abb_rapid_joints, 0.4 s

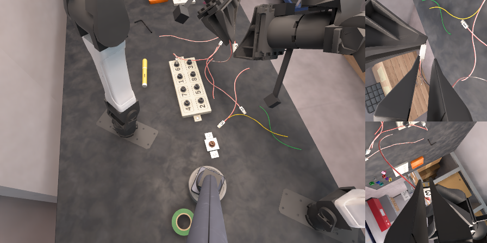R joints 52 -6 100 31 78 16, 274 55 233, 32 75 -57, -74 58 34, 10. L joints 16 7 81 82 41 9, 293 93 249, -11 -76 -65, 14 63 -76, 17. Camera -105 25 593, 40 19 -90, 43 -90 0
T_ROB_R: MoveAbsJ [52.4,-5.6,100.5,30.9,78.2,16.1], vmax, fine, tool0;
T_ROB_R: g_MoveTo 9.7;
T_ROB_L: MoveAbsJ [16.3,7.1,81.4,82.4,40.8,9.5], vmax, fine, tool0;
T_ROB_L: g_MoveTo 16.8;

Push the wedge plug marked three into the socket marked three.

T_ROB_R: g_MoveTo 0.0;
T_ROB_L: MoveAbsJ [19.2,10.0,78.5,83.0,41.7,9.9], vmax, fine, tool0;
